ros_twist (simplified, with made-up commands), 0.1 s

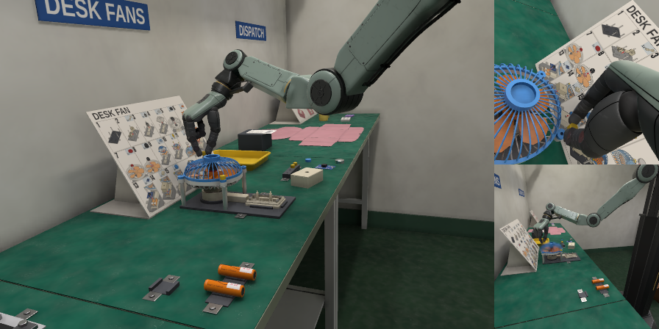R 712 -182 928, 2 3 -100, 72 69 4, 0, tips 19 41 148, 22 67 150, 8 54 76, -13 52 68. Base. Camera 180 750 1156, 38 -89 -25, -92 -38 -6

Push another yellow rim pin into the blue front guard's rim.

twist: {linear: {x: 0.000, y: 0.000, z: 0.000}, angular: {x: 0.00, y: 0.00, z: 0.00}}
gripper: {position: 0.000}
thumb: {thumb_x: 0.000, thumb_y: 0.000, thumb_z: 0.000}
index: {index_x: 0.000, index_y: 0.000, index_z: 0.000}
middle: {middle_x: 0.000, middle_y: 0.000, middle_z: 0.000}
ring: {ring_x: 0.000, ring_y: 0.000, ring_z: 0.000}
cmd_vel: {linear: {x: 0.000, y: 0.000}, angular: {z: 0.00}}
